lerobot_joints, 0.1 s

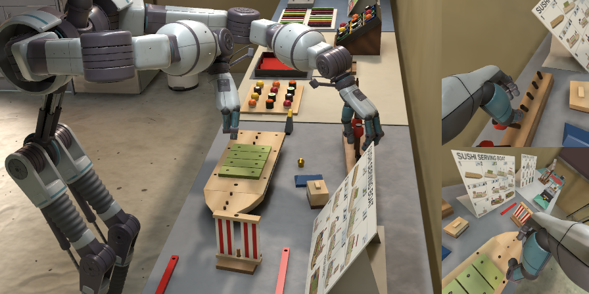R joints 129 34 -108 119 -99 101 -30, 617 -99 236, -2 14 -99, 39 -91 -14, 34, tips 23 21 138, 23 95 140, 8 54 93. L joints 103 29 -85 68 72 -51 17, 952 100 143, 0 0 -100, -90 43 0, 37, tips 21 -29 153, 34 -87 154, 9 -87 154. Torso joints 481. Base. Camera 1179 -1624 1000, -33 83 -45, 94 34 -6
{"right_j1.pos": 128.7, "right_j2.pos": 34.4, "right_j3.pos": -107.6, "right_j4.pos": 119.0, "right_j5.pos": -98.6, "right_j6.pos": 100.6, "right_j7.pos": -30.0, "right_grip.pos": 28, "right_thumb_x.pos": 23.1, "right_thumb_y.pos": 20.7, "right_thumb_z.pos": 138.4, "right_index_x.pos": 23.4, "right_index_y.pos": 95.5, "right_index_z.pos": 139.8, "right_middle_x.pos": 8.5, "right_middle_y.pos": 54.5, "right_middle_z.pos": 92.8, "left_j1.pos": 102.8, "left_j2.pos": 29.2, "left_j3.pos": -84.9, "left_j4.pos": 67.6, "left_j5.pos": 72.2, "left_j6.pos": -51.0, "left_j7.pos": 16.6, "left_grip.pos": 31, "left_thumb_x.pos": 21.3, "left_thumb_y.pos": -29.1, "left_thumb_z.pos": 153.4, "left_index_x.pos": 33.5, "left_index_y.pos": -86.6, "left_index_z.pos": 154.3, "left_middle_x.pos": 9.1, "left_middle_y.pos": -86.6, "left_middle_z.pos": 154.4, "t1.pos": 481.3, "forward.pos": 0.0, "left.pos": 0.0, "turn_left.pos": 0.0}

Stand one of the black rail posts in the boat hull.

{"right_j1.pos": 128.7, "right_j2.pos": 34.4, "right_j3.pos": -107.6, "right_j4.pos": 119.0, "right_j5.pos": -98.6, "right_j6.pos": 100.6, "right_j7.pos": -30.0, "right_grip.pos": 29, "right_thumb_x.pos": 23.1, "right_thumb_y.pos": 20.3, "right_thumb_z.pos": 138.2, "right_index_x.pos": 23.6, "right_index_y.pos": 94.9, "right_index_z.pos": 140.4, "right_middle_x.pos": 8.5, "right_middle_y.pos": 54.5, "right_middle_z.pos": 93.0, "left_j1.pos": 102.5, "left_j2.pos": 29.1, "left_j3.pos": -84.9, "left_j4.pos": 67.5, "left_j5.pos": 72.0, "left_j6.pos": -50.8, "left_j7.pos": 16.7, "left_grip.pos": 27, "left_thumb_x.pos": 21.3, "left_thumb_y.pos": -34.1, "left_thumb_z.pos": 153.4, "left_index_x.pos": 33.5, "left_index_y.pos": -84.6, "left_index_z.pos": 154.3, "left_middle_x.pos": 9.1, "left_middle_y.pos": -83.7, "left_middle_z.pos": 154.4, "t1.pos": 481.3, "forward.pos": 0.0, "left.pos": 0.0, "turn_left.pos": 0.0}
